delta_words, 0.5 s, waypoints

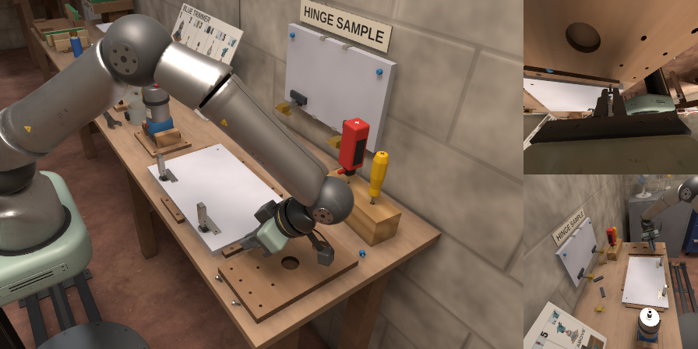R -17 569 567, -58 74 33, -49 1 -87, 8. Camera 624, 1 58 81, 100 -1 0

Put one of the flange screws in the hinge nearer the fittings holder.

R left 64 down 5 away 57 tipaway 15 cw 11 tipleft 22 close 8
